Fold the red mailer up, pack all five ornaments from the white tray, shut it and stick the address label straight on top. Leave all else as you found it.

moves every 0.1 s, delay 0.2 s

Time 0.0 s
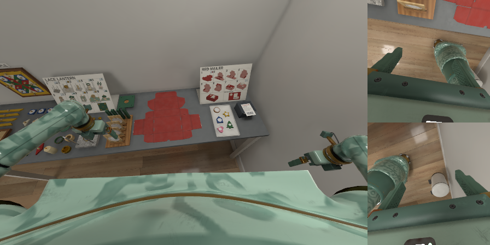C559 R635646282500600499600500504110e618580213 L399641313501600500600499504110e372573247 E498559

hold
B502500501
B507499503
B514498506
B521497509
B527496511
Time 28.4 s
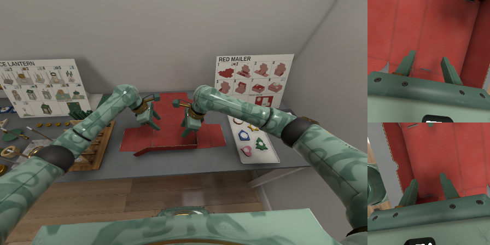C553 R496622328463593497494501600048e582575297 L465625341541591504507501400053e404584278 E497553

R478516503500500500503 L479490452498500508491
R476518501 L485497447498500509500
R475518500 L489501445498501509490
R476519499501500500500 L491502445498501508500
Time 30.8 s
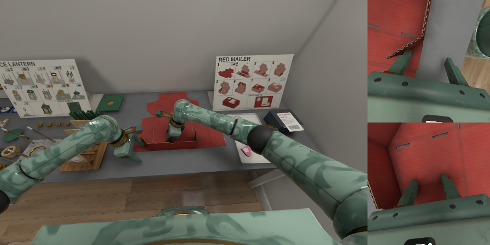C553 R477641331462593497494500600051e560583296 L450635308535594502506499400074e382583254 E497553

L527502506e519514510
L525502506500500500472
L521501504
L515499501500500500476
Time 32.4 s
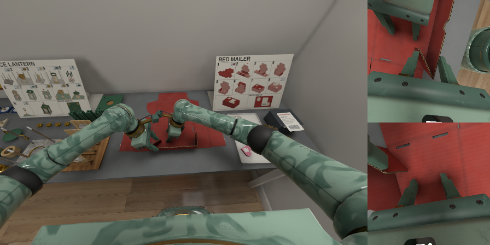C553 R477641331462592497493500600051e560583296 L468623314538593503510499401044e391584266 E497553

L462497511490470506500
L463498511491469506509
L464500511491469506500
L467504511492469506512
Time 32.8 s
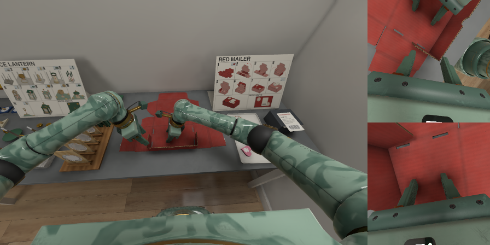C553 R477641331462593497494500600051e560583296 L455617317528596504545490411056e385575268 E497553

L471508512493469506500e497495500
L475512512494469507514e501499501
L478515511494469507500
L480517511495469506516
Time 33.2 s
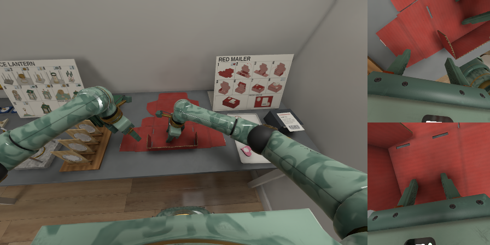C553 R477641331462593497494500600051e560583296 L441618322519598503580486442077e381571268 E497553

L481522512496469506500
L484528511497470506503
L490533507498479504500
L496535503499488502500
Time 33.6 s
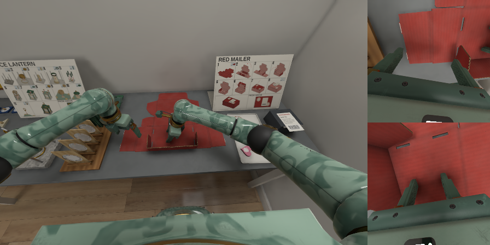C553 R477641331462593497494500600051e560583296 L432626327509600501598491485107e383571269 E497553

L499528501
L500519501
L500509500
hold
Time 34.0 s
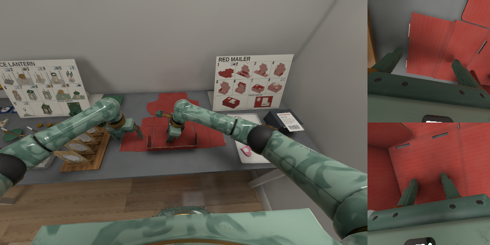C553 R477641331462593497494500600051e560583296 L430639329505600500600495507110e386576269 E497553

L501502500
hold
hold
L503502502
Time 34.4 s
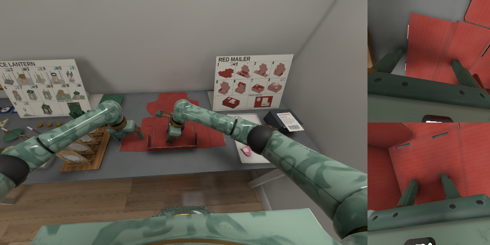C553 R477641331462593497494500600051e560583296 L429641329504600501600496506110e387577269 E497553

L506502503
L508502503
L509502502
L510502501
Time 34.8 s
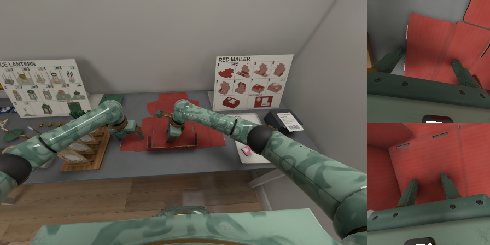C553 R477641331462593498494500600051e560583296 L430641329504600500600496507110e388577270 E497553

L509502501
L506500501
L506498501
L505495501
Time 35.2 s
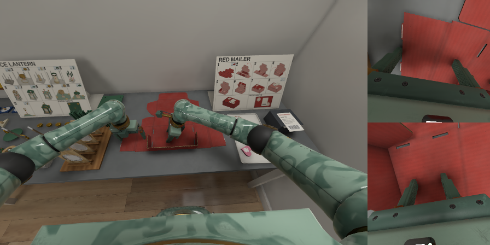C553 R477641331462593498494500600051e560583296 L432641330503600500600497507110e389578271 E497553

L505492501
L506491501
L507490501
L508489501
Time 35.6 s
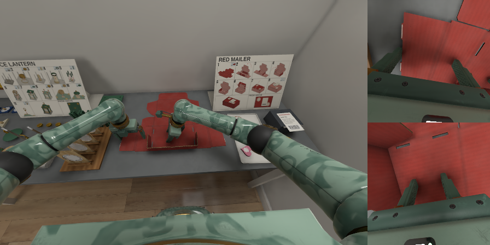C553 R477641331462593497494500600051e560583296 L432639330503600500600497507110e388577271 E497553

L511487501
L513486501
L517486502
L520486502
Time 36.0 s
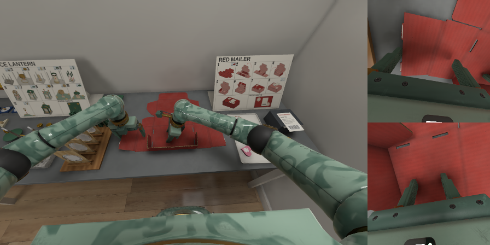C553 R477641331462593497494500600051e560583296 L433635330503600500600497507110e388575272 E497553

L524486502
L528487502
L526489503500501496478
L506492508
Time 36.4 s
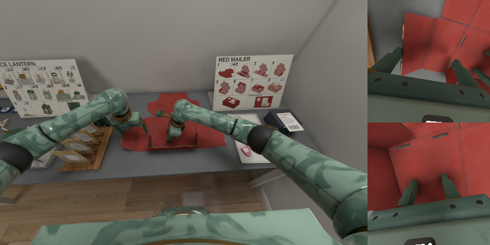C553 R477641331463593498494500600051e560583297 L438628330502600500600498507110e389572276 E497553

L486497515500501495493
L487503532
L503508545501501497495
L515514553
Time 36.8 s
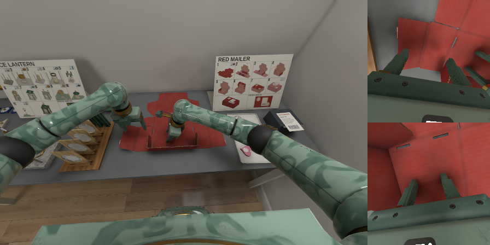C553 R477641331462593497494500600051e560583296 L438624335504600500600496507084e391570278 E497553

L516519550
L512527532
L508533514
L503530504
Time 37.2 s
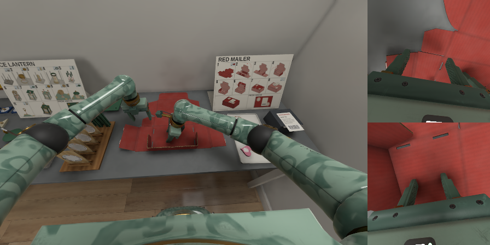C553 R477641331462593497494500600051e560583296 L443631354506600499600494507079e406571288 E497553

L501522501
L500512501
hold
hold
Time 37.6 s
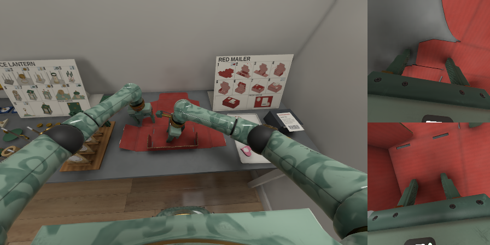C553 R477641331462593498494500600051e560583296 L444641357506600500600494507079e414575290 E497553

L505504501
L509503502
L512502502500501498500
L512502502
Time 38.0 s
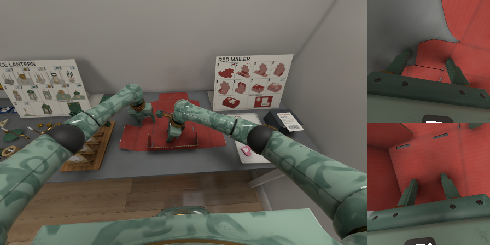C553 R477641331462593498494500600051e560583297 L445641357504600501600496507079e415575291 E497553

L511502502
L510502501
L507501501
L505499501
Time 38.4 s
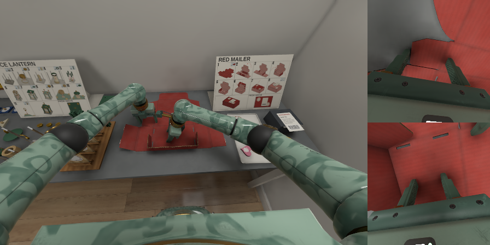C553 R477641331463593498494500600051e560583297 L448641357504600501600496507079e417575291 E497553

L504496501
L504492501
L505490501
L506490501
L508489501
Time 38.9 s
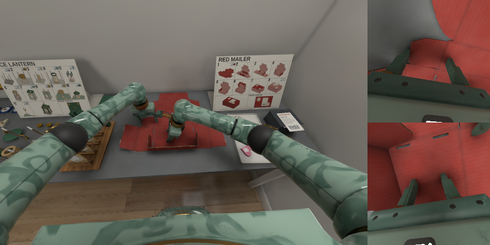C553 R477641331463593498494500600051e560583296 L448640357505600500600495506080e417575291 E497553

L510487501
L513486501
L515487501
L517488501
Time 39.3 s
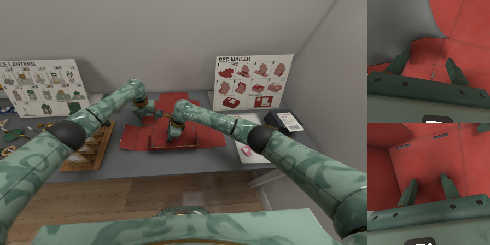C553 R477641331463593498494500600051e560583296 L449635357504600500600495506080e416573292 E497553

L519489501
L520490501
L515490502
L515492501
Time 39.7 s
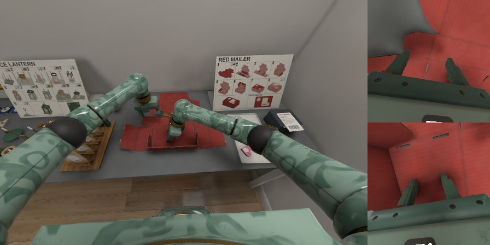C553 R477641331462593498494500600051e560583296 L455630357505600501600495506079e418571293 E497553

L516497501
L513505501
L509511502500500500465
L496511504500500501500
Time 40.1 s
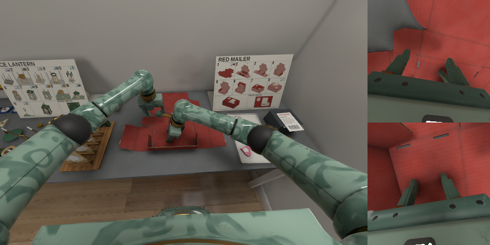C553 R477641331462593498494500600051e560583296 L461626358506600501600494506079e421570295 E497553

L484507507500500503460
L478505510500500504460
L479505510500500504500
L487504506500500503500
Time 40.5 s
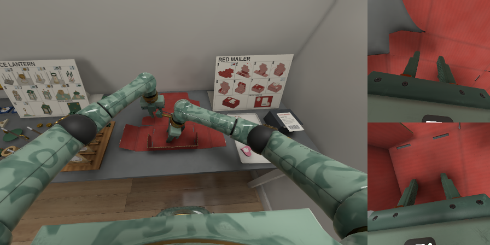C553 R477641331462593498494500600051e560583296 L461630359504600500600496506039e424570295 E497553

L494501502
hold
hold
hold
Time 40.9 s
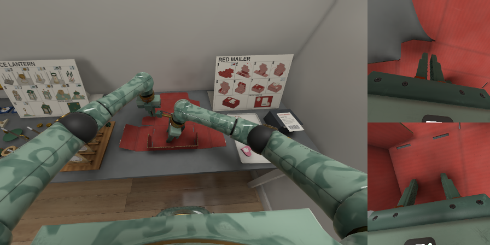C553 R477641331462593498494500600051e560583296 L455632362500600500600500506007e425569296 E497553

hold
L500501501
L499501502
hold
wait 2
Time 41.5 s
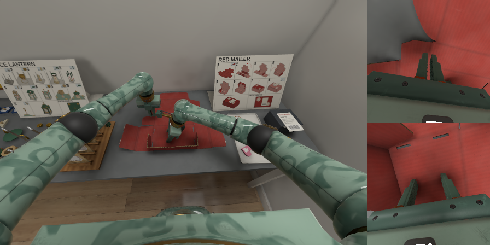C553 R477641331462593498494500600051e560583296 L455632362500600500600500506007e425569296 E497553

L499486499500500499513
L497474497500500499540
L493477495500500498530
L491489493499501497531
L491495492499501496500
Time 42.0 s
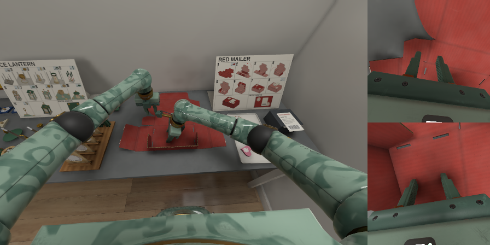C553 R477641331462593498494500600051e560583296 L454626362500600501600500506047e422568296 E497553

L490500492500500496500
L485519494
L482538497
L488544499
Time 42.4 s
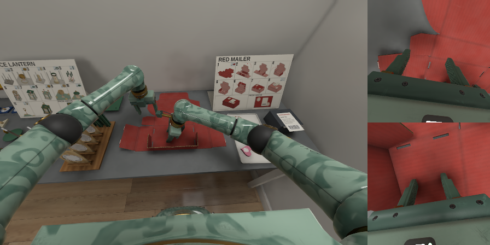C553 R477641331462593498494500600051e560583296 L451623358505600501600495505078e414569294 E497553

L496537500
L506518501
L513498501
L515485501
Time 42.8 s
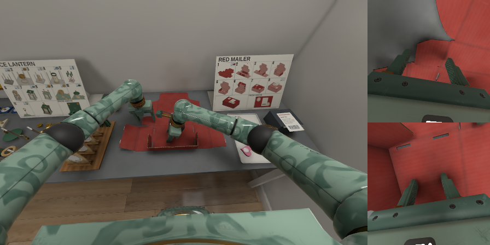C553 R477641331462593498494500600051e560583296 L446637357506600500600494506078e415575291 E497553

L514481501
L519481502
L523483502
L526486502
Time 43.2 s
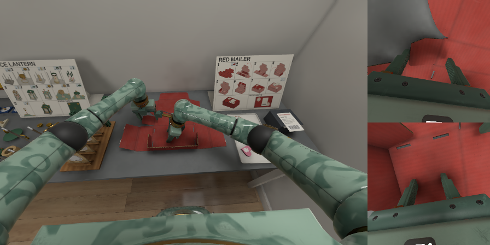C553 R477641331463593498494500600051e560583296 L450634358505600501600495506079e417574292 E497553

L525490502
L521498501
L516505502500500499465
L501508505500500501500
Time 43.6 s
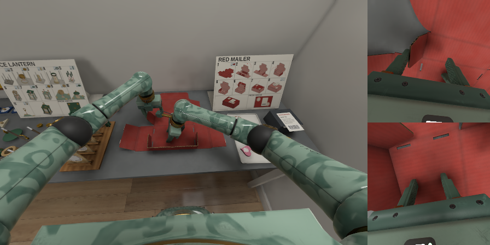C553 R477641331462593498494500600051e560583296 L458629358505600501600495506078e421571295 E497553

L487507508500500503460
L479505510500500504466
L479505510500500504500
L486504507500500502497
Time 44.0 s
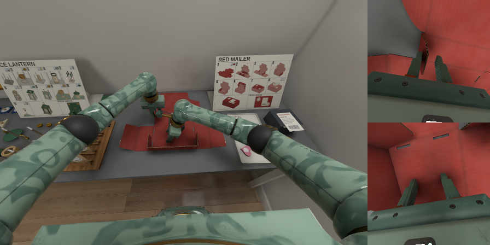C553 R477641331462593498494500600051e560583296 L462630359504600500600496506029e425571296 E497553

hold
L498501501500500501506
L498501501500500501500
hold
